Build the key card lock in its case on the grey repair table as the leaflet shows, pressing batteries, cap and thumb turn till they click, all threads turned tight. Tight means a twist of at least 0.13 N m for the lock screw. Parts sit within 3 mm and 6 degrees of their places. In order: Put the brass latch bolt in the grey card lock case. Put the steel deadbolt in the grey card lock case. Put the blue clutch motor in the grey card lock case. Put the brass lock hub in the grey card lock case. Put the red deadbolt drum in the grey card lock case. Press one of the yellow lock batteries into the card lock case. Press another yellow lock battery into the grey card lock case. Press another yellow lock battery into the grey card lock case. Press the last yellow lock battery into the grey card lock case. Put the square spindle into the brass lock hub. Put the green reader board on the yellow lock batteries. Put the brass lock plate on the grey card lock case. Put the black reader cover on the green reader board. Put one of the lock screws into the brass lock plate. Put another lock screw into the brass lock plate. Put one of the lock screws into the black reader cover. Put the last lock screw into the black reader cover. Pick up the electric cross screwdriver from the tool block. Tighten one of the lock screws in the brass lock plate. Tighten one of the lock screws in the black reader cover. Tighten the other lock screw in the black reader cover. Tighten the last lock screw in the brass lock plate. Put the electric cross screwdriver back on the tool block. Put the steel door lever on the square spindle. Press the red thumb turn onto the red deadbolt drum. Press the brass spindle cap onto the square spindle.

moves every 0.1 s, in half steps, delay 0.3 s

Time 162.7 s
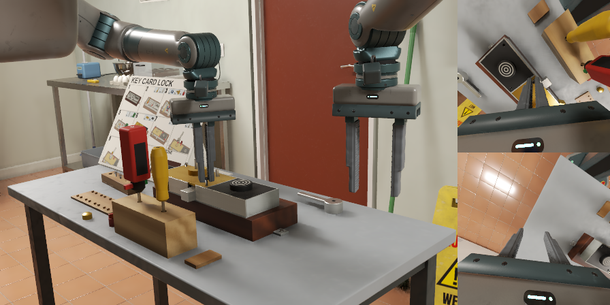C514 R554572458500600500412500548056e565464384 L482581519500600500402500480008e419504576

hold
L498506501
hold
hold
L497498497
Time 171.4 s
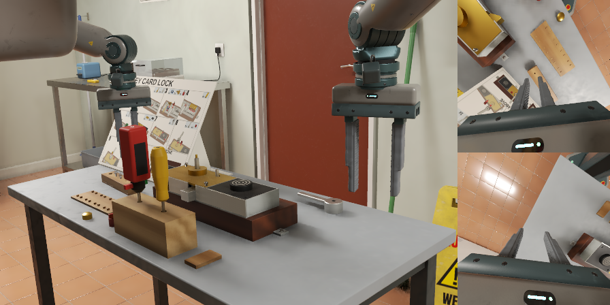C514 R554571459500600500412500548056e565464384 L427583582500600500402500480023e348481588

hold
hold
hold
hold
hold
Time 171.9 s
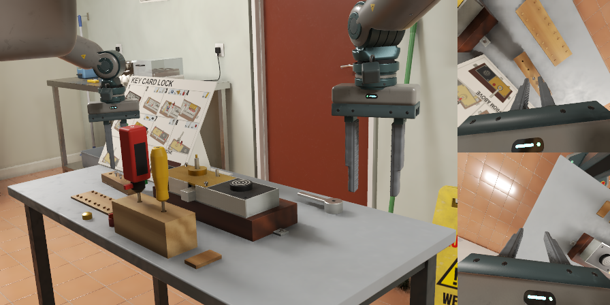C514 R554571459500600500412500548056e565464384 L420591590500600500402500480023e345482587

hold
L500498497
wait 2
L500512497
L500524497
L499532496
L499530498
L500520497
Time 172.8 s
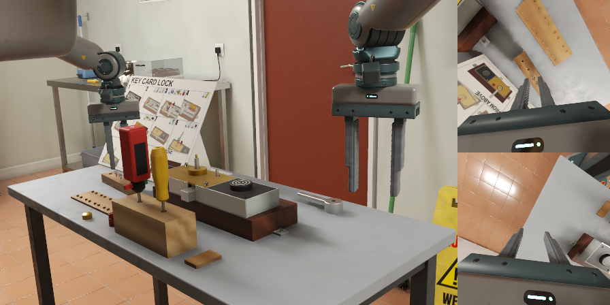C514 R554571459500600500412500548056e565464384 L420592590500600500402500480023e346483587

hold
hold
L499500498
hold
hold
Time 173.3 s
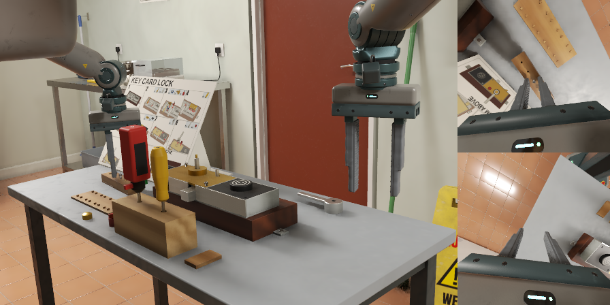C514 R554571459500600500412500548056e565464384 L420597590500600500402500480023e347485586

L499498498500500500477
hold
hold
hold
L499488498
L499472498
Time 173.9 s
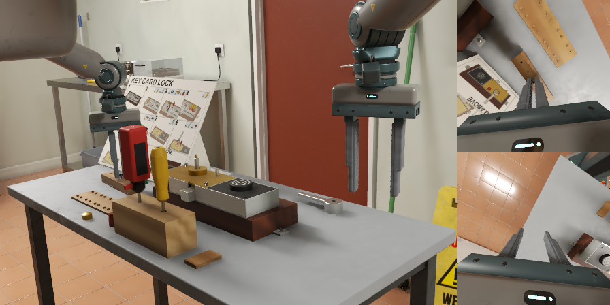C514 R554571459500600500412500548056e565464384 L420597590500600500402500480008e347485586

L512456495
L531444490
L561440483
L589442473e571500520
L610448464e593506522
L621454455e607510520
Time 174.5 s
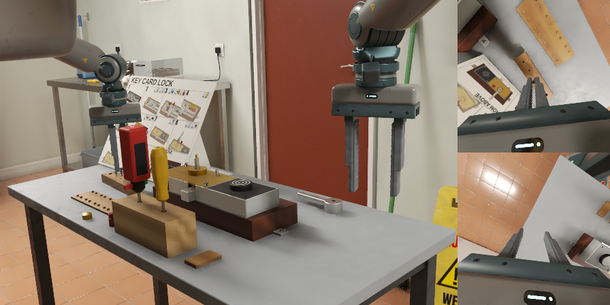C514 R554571459501600500412501548056e565464384 L424589589500600500402500480008e348483587

L622460446e614514515
L620464438
L617468432
L615470426
L611474421
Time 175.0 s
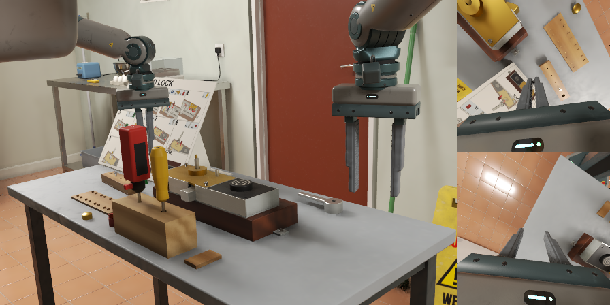C514 R554572459500600500412500548056e565464384 L445581582500600500402500480008e368485591

L608476414
L604480409
L599482403
L595484398e621514470
L590488392e618516464
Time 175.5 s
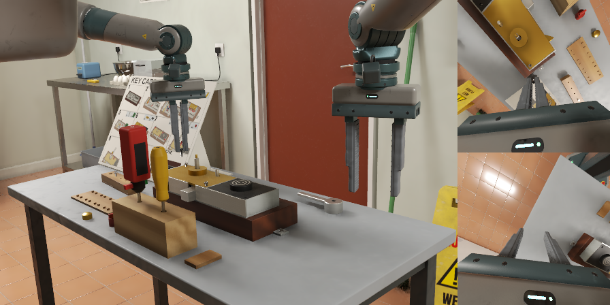C514 R554571459500600500412500548056e565464384 L469576566500600500402500480008e391489590

L583492390e616516459
L578498384e614518453
L568504387e601524450
L557512393e592528448
L541520412
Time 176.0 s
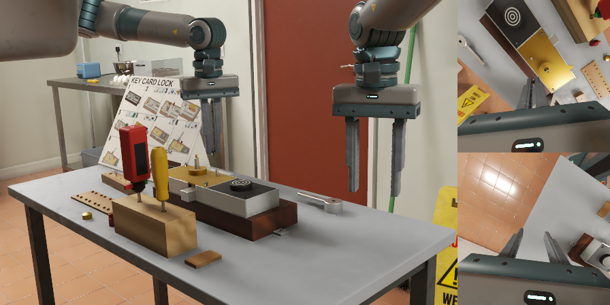C514 R554571459500600500412500548056e565463384 L488574546500600500402500480008e415492583

L526524437
L512520464
L503512485
hold
hold
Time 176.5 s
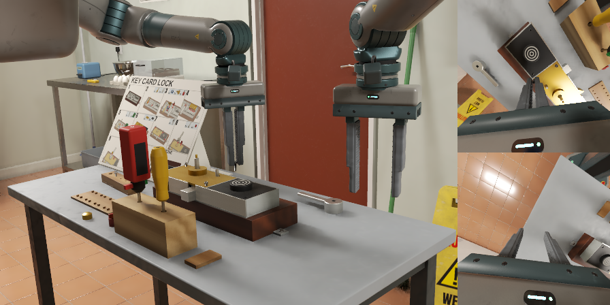C514 R554572458500600500412500548056e565464384 L498577527500600500402500480008e429497574

hold
hold
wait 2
L496498501
hold
hold
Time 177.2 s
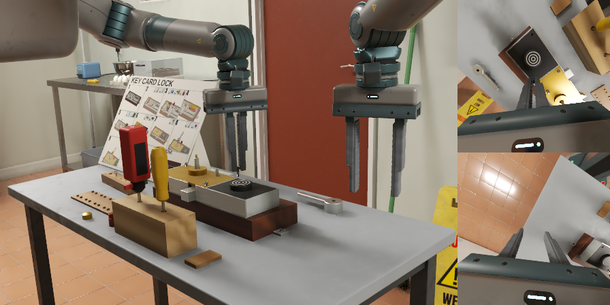C514 R554572458500600500412500548056e565464384 L498578526500600500402500480008e429498574

L496498501
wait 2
L497506500
L497514500
L497518500
L497518500
L497512500
